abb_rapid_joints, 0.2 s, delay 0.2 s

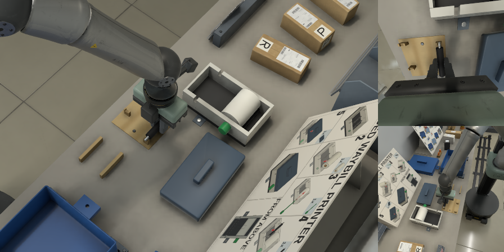R joints 49 43 10 99 -11 38 -33, 440 -357 28, 0 0 -100, 0 -100 0, 15. Torso joints 471. Base. Camera -92 -783 1245, 41 27 -87, 62 -78 5
MoveAbsJ [48.8,43.5,9.6,99.4,-10.9,38.3,-33.2], vmax, fine, tool0;
g_MoveTo 14.6;
Set_torso [471.3];
Set_base [0.0,0.0,0.0];

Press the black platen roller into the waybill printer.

MoveAbsJ [47.2,42.2,10.4,92.0,-9.7,46.9,-32.9], vmax, fine, tool0;
g_MoveTo 0.2;
